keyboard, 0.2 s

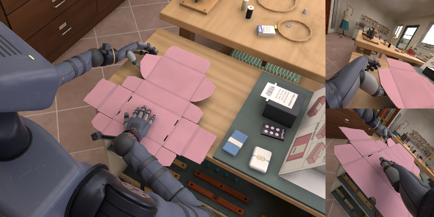R -72 1027 683, 4 98 21, 20 -22 96, 29, tips 56 104 74, 26 142 99, 5 155 100, -18 145 97, -40 121 88. L -25 960 1007, 88 40 -28, -40 26 -88, 70, tips 15 -4 125, 21 -89 125, 4 -89 126, -12 -89 122, -28 -91 109. Base. Camera 1800, 2 78 62, 100 -3 0

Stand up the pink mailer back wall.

R> f6 w1 x1 index 1 0 -1 L> d3 r8 s8 k1 e1 j1
